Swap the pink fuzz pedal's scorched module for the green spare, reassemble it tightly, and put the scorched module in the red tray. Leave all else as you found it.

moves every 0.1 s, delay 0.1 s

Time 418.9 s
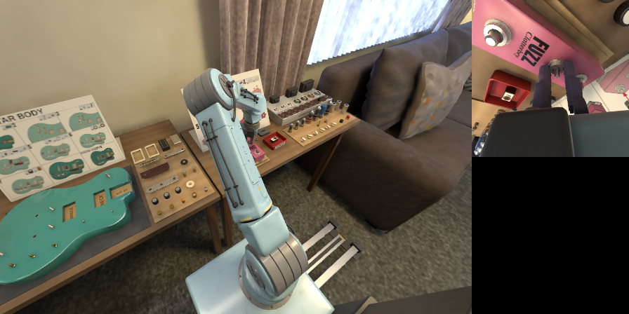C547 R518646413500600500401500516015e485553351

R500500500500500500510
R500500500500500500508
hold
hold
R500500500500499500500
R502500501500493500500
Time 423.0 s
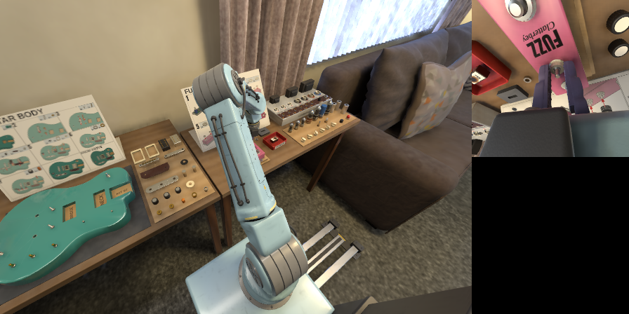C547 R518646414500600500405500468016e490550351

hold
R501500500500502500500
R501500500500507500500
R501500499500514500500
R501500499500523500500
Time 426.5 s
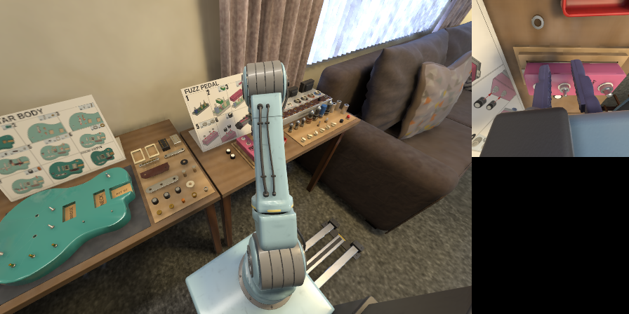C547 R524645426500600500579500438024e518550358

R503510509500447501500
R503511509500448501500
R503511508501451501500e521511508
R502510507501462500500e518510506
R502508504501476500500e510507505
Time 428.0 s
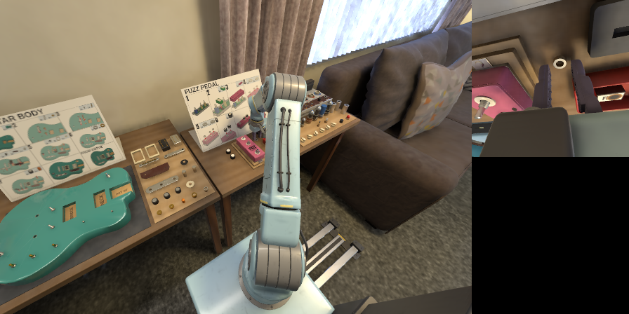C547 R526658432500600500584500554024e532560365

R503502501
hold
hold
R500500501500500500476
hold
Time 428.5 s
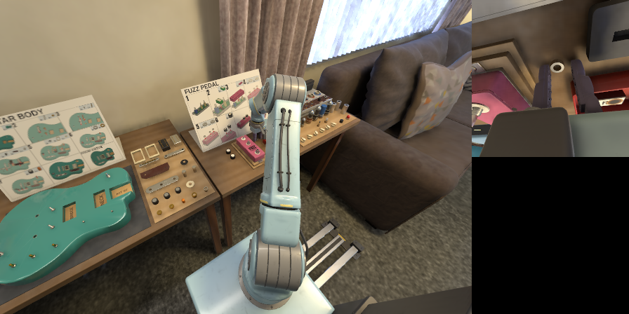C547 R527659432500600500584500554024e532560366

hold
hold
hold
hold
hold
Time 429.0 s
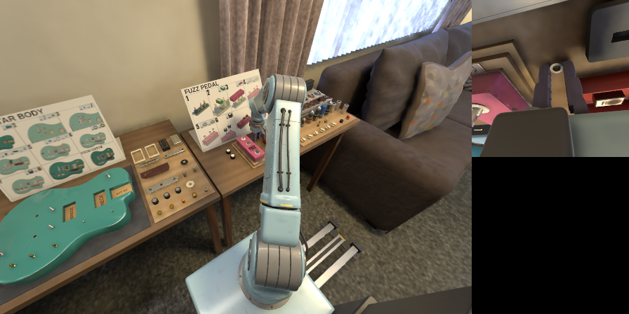C547 R527659432500600500584500554015e532561366

hold
R500494499500499500500
R499486499500496500500
R495476497500484500500
R491469494500470500500
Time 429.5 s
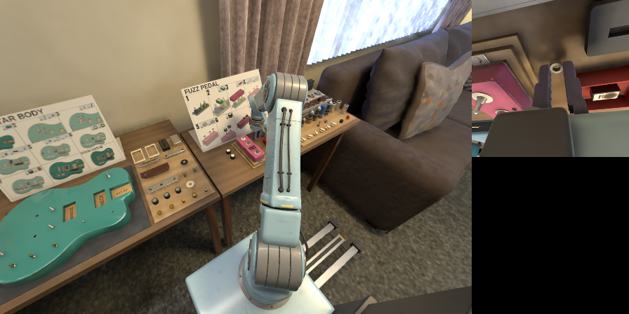C547 R527656432500600500583500556015e532559365

R490473491500459500500
R489480490500453501500
R487486490500451501500
R487490489500451501500
R487493489500451500500
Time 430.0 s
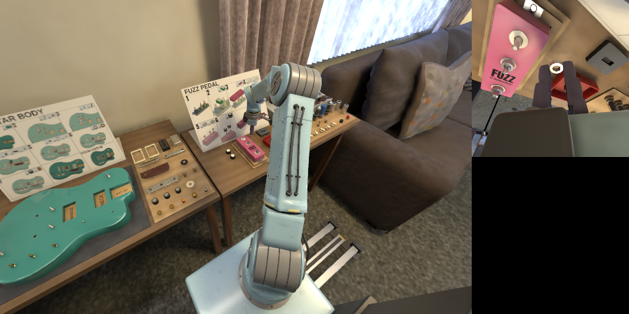C547 R520643427500600500512500599015e535551358

R487494490500450500500
R487496490500452501500
R488498491500455501500
R492499493500466500500
R494501495500478500500
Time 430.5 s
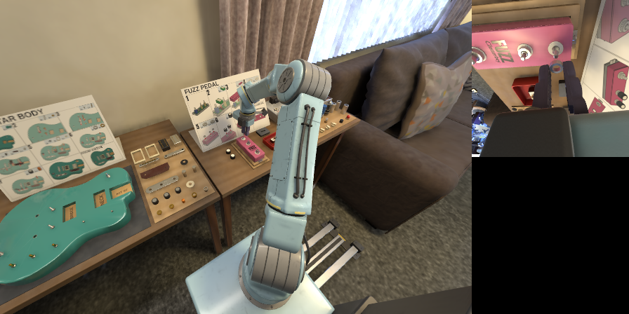C547 R513640422500600500430500572015e539549356

R497501498500489500500
hold
hold
hold
R500502500
R500503500
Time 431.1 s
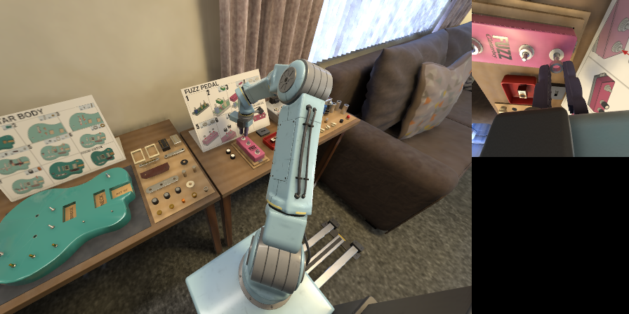C547 R512641421500600500421500561015e540549356

R500504500
R500505500
R500505500
R500505499
R500505499
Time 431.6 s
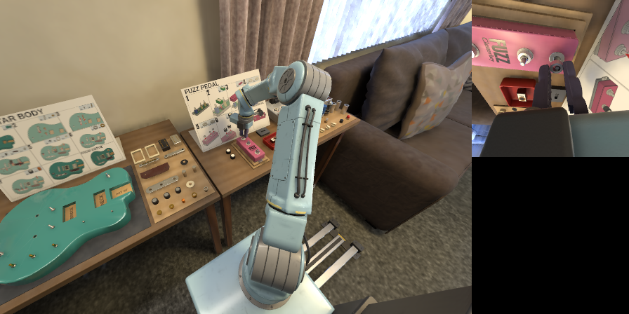C547 R512643421500600500421500561015e540550356

R500506499
R500506500
R500505500
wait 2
R499503500499500500500
R499502500
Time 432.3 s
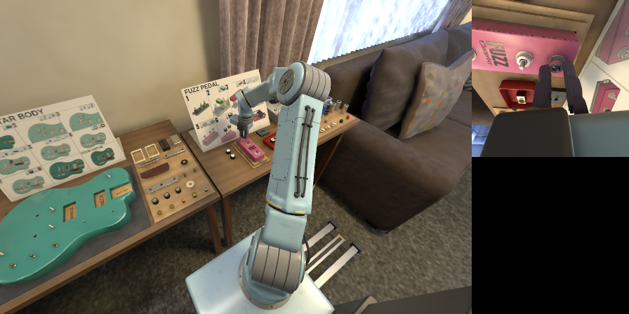C547 R512645421500600501421500561015e540551357

R499501500
R499501499e504502500
hold
R500501498
R501501499
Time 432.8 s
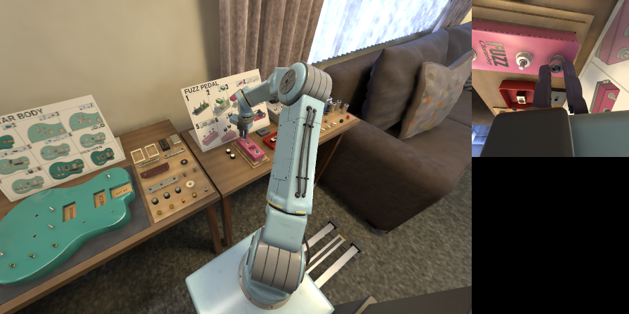C547 R512645421500600500421500561015e541551357

R502501499
R502501500
R501501501
R499501501
hold
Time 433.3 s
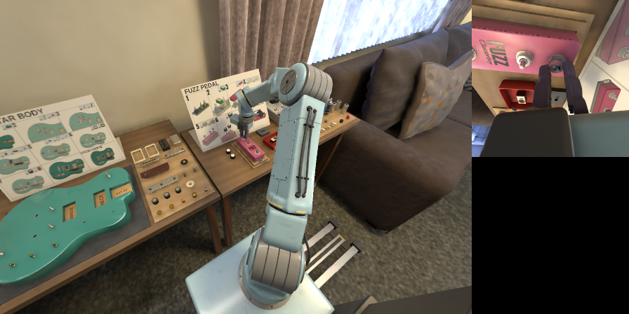C547 R512645421500600500421500561015e541552357

R498501499
R498501498
R499500497
R500500497
R502501497
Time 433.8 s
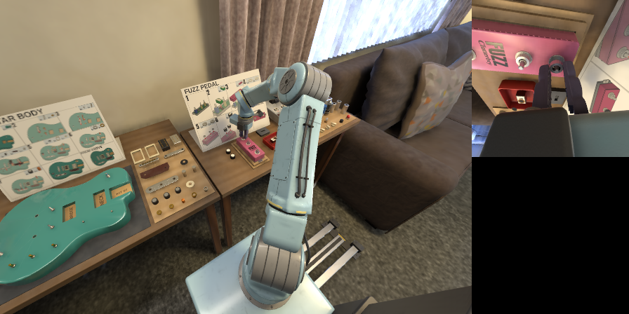C547 R512645421500600501421500561015e541551357

R502501499
R502501500
R501501501
R500501500
R499501499
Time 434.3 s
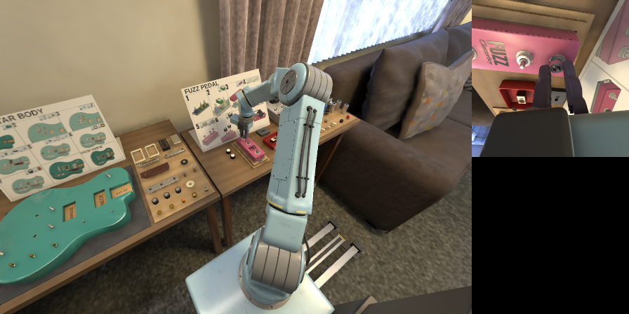C547 R512645421500600500421500561015e541552357

R499502499
R499503500
R499504500
R500505500
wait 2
R499503500
R499501500
hold
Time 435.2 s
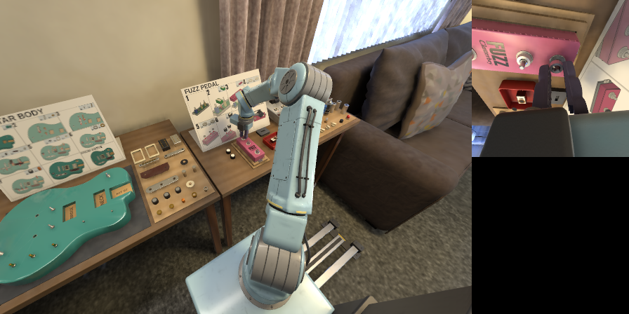C547 R512645421500600500421500561015e541551357

hold
hold
R500502499
R500503499
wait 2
R500504499
R500504500
hold
R501503499
hold
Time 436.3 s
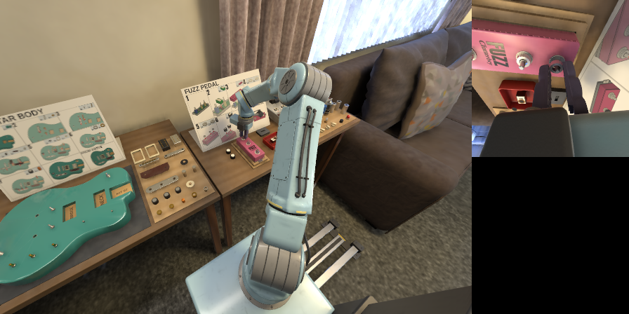C547 R512645421500600500421500561015e541551357

hold
R500504498
hold
R499503498
R499503499
R499504499
R498504500
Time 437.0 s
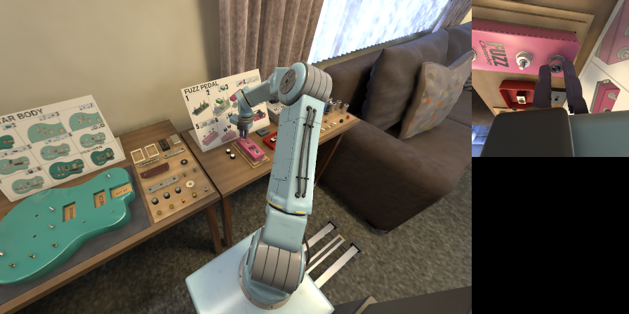C547 R512645421500600501421500561015e541551357

hold
R499503501
R500503501
hold
R501504501
R502503501
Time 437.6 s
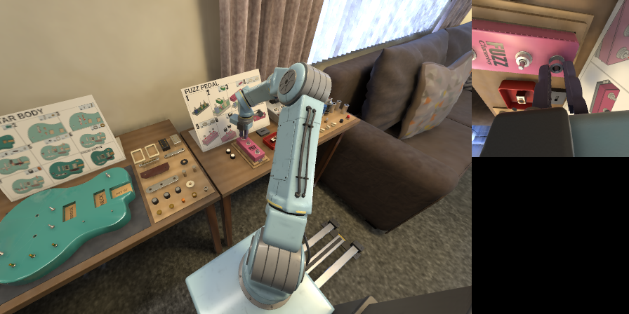C547 R512645421500600500421500561015e541552358

R503503500
hold
R502503499
R501503499
R501504500
hold
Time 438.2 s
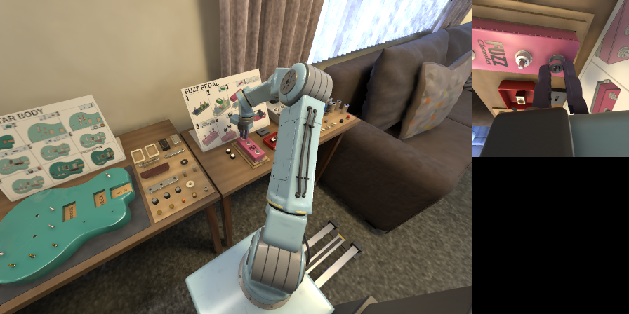C547 R512645421500600501421499561015e541552357

R501504499
R501503499
R500503500
R500504500500500500500
hold
R500505500
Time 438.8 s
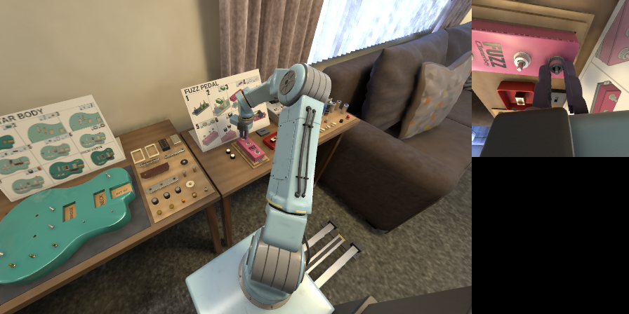C547 R512646421500600500421500561015e541552358

R500505500500500501500
hold
R500504500
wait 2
R500503501
R501503500
R501504499
R500503499
hold
R499504499
hold
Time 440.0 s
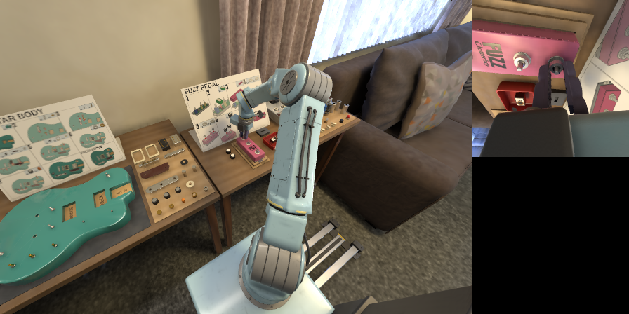C547 R512646421499600501421499561015e541552358

R498503499
R498503500
R498504501
hold
R499503501
R499503502
hold
R500503502
hold
R501503502
R502503501
hold
R501503500
R502504499
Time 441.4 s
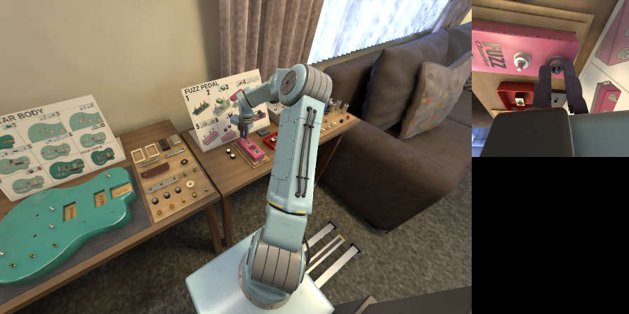C547 R512646421499600500421499561015e542552358

R502503498
R501503498
R501504497
R500504497
R500504496
R499503496
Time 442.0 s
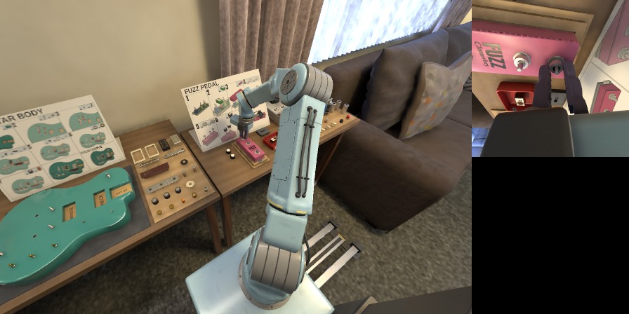C547 R512646421499600502421498561015e542552357

R498504496
R497504498
R500500500500500500500
hold
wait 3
R499500498499512500500
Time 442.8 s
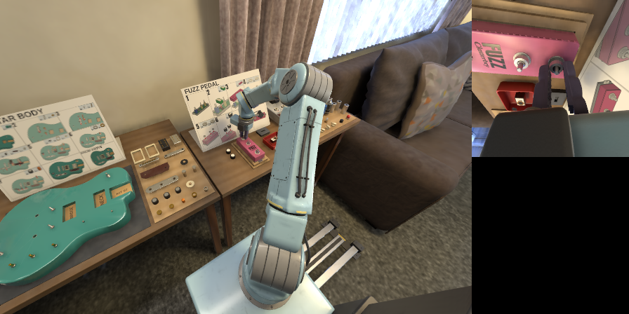C547 R512646421499600502421498561015e541552357

R499501496498526499500
R498501496498539499500
R497501496498548499500
R497501497498554499500
R496501497499556499500
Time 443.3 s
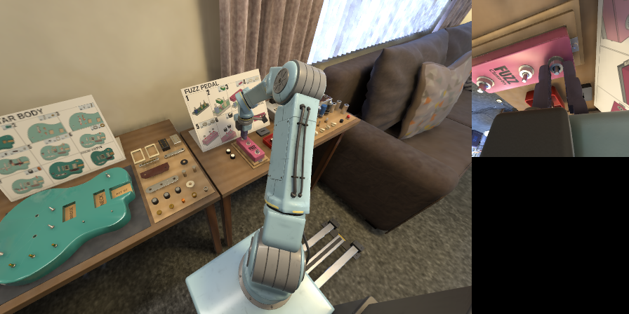C547 R511646420499600501464499593015e536550357

R496501498499557499500
R496501499499556500500
R497501500499556500500
R497501501498559499500
R498501501498559499500
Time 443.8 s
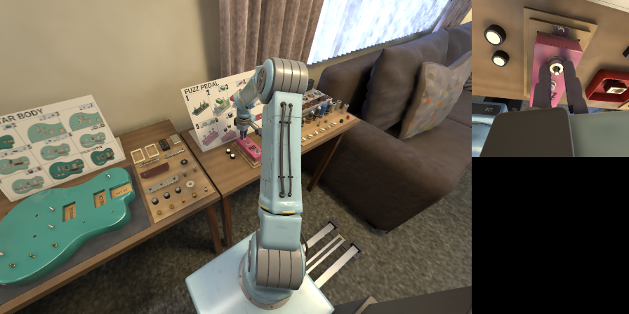C547 R509646421500600501565499576015e525547355

R498502502499560500500
R500502502499559500500e483502501
R501502502499560500500
R502502502499561500500
R502502502499560500500
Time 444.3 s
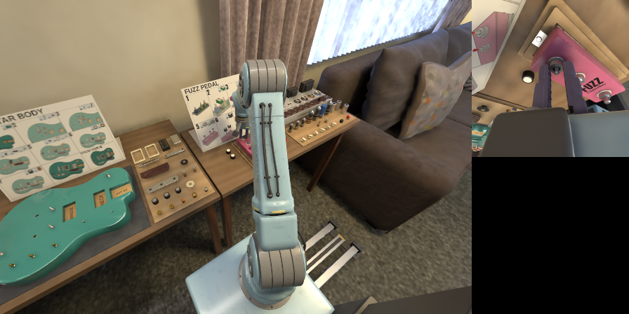C547 R509646422500600501597500476015e514548355

R503502501499559500500
R504502501498560500500
R504502500498559500500
R505502499499560499500
R505502498499559499500
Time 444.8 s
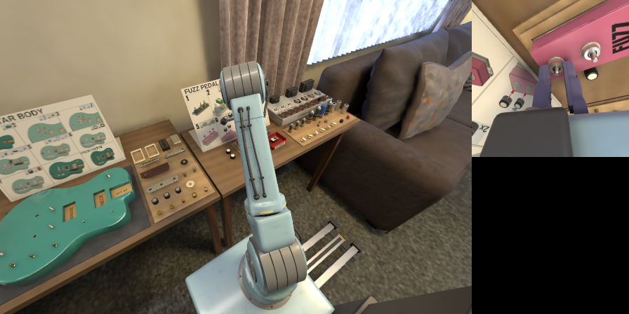C547 R510646424500600500520501402015e503550356

R505502497499559500500e482507500
R504502497499552500500e485506500
R503502497499539499510
R502502497499525500508
R501501498499510500500
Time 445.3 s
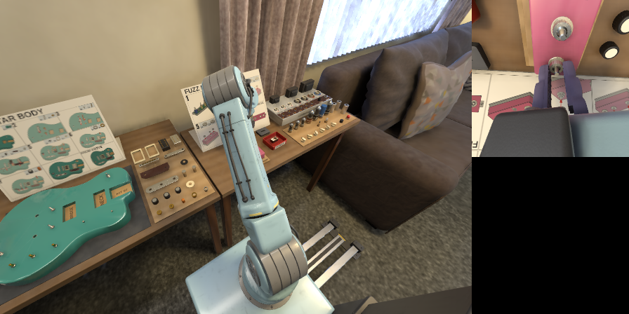C547 R512646424500600501430501429016e494553355

hold
hold
R499500501500492500500
R500500503500480500500
R499500503500465501500
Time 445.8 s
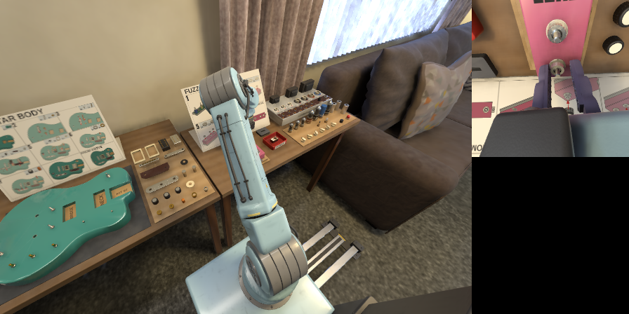C547 R512646423501600500427500431023e493554355

R497500503500451501500
R495499502500444500500
R494500501500442500500
R495500499500441501500
R495500498500442501500
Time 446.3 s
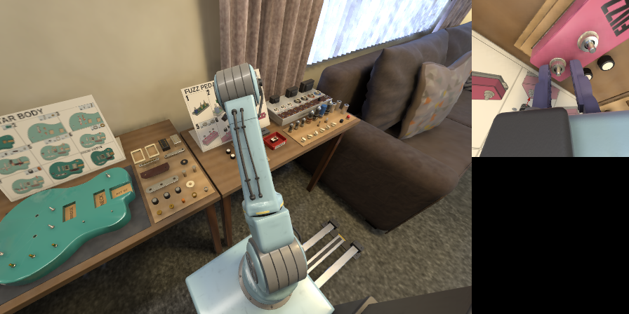C547 R510646424500600500509500400023e502551356

R495500497500441501500
R496499496500442500500
R498499495501442500500
R498500494501441501500
R499500494500442501500
